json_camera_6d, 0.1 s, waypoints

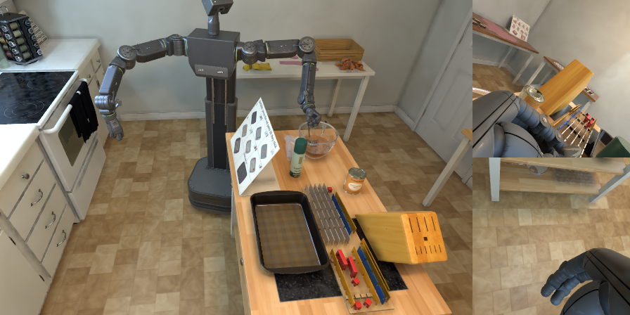R -625 -121 1536, -40 42 82, 62 78 -9, 30, tips 13 18 105, 20 60 105, 5 61 105, -8 34 55, -18 33 50. L 361 -164 1447, -53 68 -51, -85 -39 37, 0, tips 11 -34 103, 19 -41 104, 5 -43 105, -9 -36 47, -18 -36 43. Base. Camera 1894, 3 -77 -64
{"right": {"position": [-0.625, -0.121, 1.536], "rotation": [0.671, -0.472, 0.572, 0.623, 0.777, -0.090], "gripper": 0.030, "thumb": [0.013, 0.018, 0.105], "index": [0.020, 0.060, 0.105], "middle": [0.005, 0.061, 0.105], "ring": [-0.008, 0.034, 0.055], "little": [-0.018, 0.033, 0.050]}, "left": {"position": [0.361, -0.164, 1.447], "rotation": [-0.051, -0.626, -0.778, -0.845, -0.388, 0.368], "gripper": 0.000, "thumb": [0.011, -0.034, 0.103], "index": [0.019, -0.041, 0.104], "middle": [0.005, -0.043, 0.105], "ring": [-0.009, -0.036, 0.047], "little": [-0.018, -0.036, 0.043]}, "base": [0.000, 0.000, 0.000]}

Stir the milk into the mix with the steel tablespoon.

{"right": {"position": [-0.626, -0.120, 1.537], "rotation": [0.670, -0.475, 0.570, 0.628, 0.772, -0.095], "gripper": 0.030, "thumb": [0.013, 0.018, 0.105], "index": [0.020, 0.060, 0.105], "middle": [0.005, 0.060, 0.106], "ring": [-0.008, 0.033, 0.055], "little": [-0.018, 0.033, 0.050]}, "left": {"position": [0.381, -0.140, 1.420], "rotation": [-0.049, -0.629, -0.776, -0.841, -0.393, 0.372], "gripper": 0.000, "thumb": [0.018, -0.067, 0.082], "index": [0.013, -0.020, 0.091], "middle": [0.004, -0.029, 0.097], "ring": [-0.009, -0.036, 0.046], "little": [-0.018, -0.036, 0.043]}, "base": [0.000, 0.000, 0.000]}
